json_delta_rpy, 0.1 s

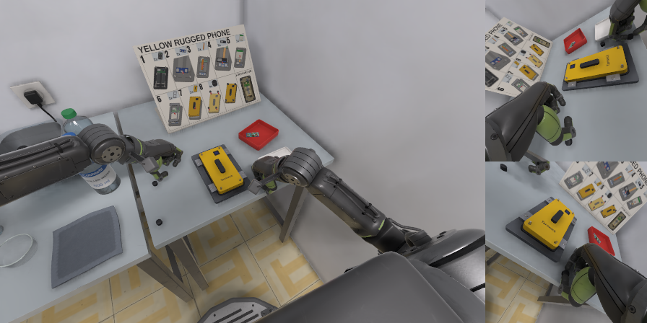R 406 -231 1, 0 -1 -100, 100 9 0, 3, tips 18 33 106, 19 59 108, 6 43 71, -10 40 62, -21 39 56. L 533 12 46, 0 -2 -100, -60 80 -1, 13, tips 18 -27 106, 17 -67 108, 7 -43 74, -10 -40 66, -21 -39 60. Base. Head -23 49. Camera 94 -31 536, 60 -26 -76, -39 -92 0

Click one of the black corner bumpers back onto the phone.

{"right": {"grip": 0.00}, "left": {"position": {"x": 2.6, "y": 15.0, "z": -2.9}, "rotation": {"roll": 0.3, "pitch": 0.1, "yaw": 3.6}}}
